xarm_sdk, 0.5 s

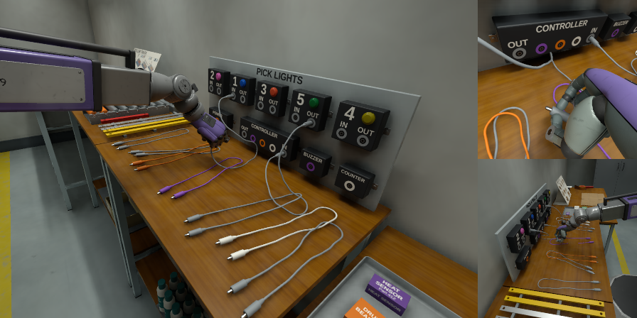R 733 95 56, 23 37 -90, 62 -77 -16, 0, tips 17 37 105, 19 57 103, 7 32 69, -8 28 63, -17 31 56. Base. Camera 287 -509 390, 61 65 -46, 75 -66 6
arm.set_servo_cartesian([732.6, 94.9, 55.5, -170.0, -23.6, 34.5])
arm.set_gripper_position(0)
arm.move_thumb(17.3, 37.4, 104.7)
arm.move_index(19.3, 56.7, 102.6)
arm.move_middle(7.2, 32.4, 69.4)
arm.move_ring(-7.8, 28.2, 63.1)
arm.move_little(-17.0, 30.5, 55.6)
base.move(0.0, 0.0, 0.0)

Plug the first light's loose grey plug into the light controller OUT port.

arm.set_servo_cartesian([791.8, 99.9, 51.8, -168.4, -26.8, 0.6])
arm.move_thumb(22.1, 64.1, 81.7)
arm.move_index(25.2, 34.9, 82.7)
arm.move_middle(7.2, 32.6, 69.3)
arm.move_ring(-8.0, 27.7, 61.3)
arm.move_little(-16.1, 30.6, 56.6)
